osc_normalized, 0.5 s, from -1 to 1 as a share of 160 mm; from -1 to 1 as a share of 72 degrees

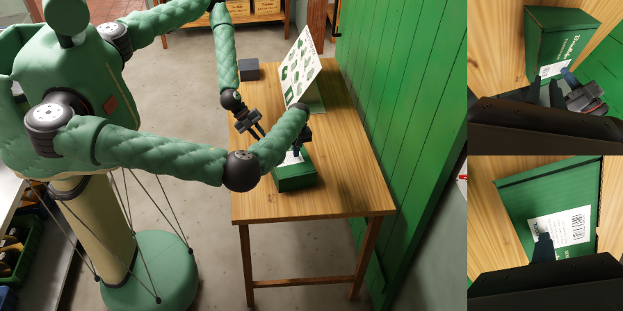R 776 171 102, 0 0 -100, -95 -32 0, 0. L 637 204 149, 63 -31 -71, 78 26 58, 18. Base. Camera 749 -1006 1263, -14 70 -70, 99 13 -7

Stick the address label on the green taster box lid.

[-0.132, -0.047, -0.050, 0.000, 0.000, 0.000, 1.00, -0.124, 0.636, 0.192, -0.069, 0.210, 0.001, 0.67, 0.001, 0.000, -0.001]
